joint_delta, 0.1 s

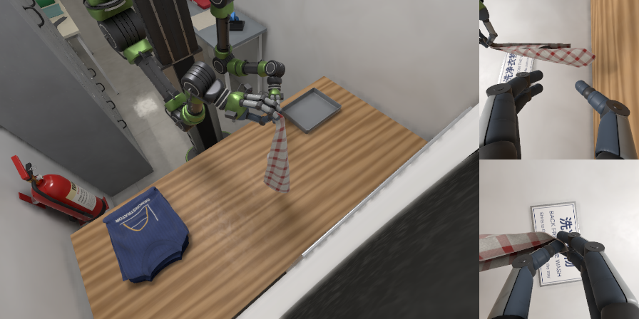R joints -10 34 119 15 -99 -9, 710 -40 596, 88 47 9, -8 -4 100, 0, tips 0 -1 143, 12 5 148, -12 3 148. L joints 16 -16 127 40 -80 -52, 508 151 290, 77 -64 0, -1 0 -100, 50, tips 0 34 146, 12 -33 147, -12 -33 146. Torso joints 707. Base. Camera 1013 -329 1049, -46 25 -85, 58 81 -8

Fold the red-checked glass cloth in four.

Rt500525483i500474485m500475484 L500500500500500500501t500500500i500500500m500500500 B500500500
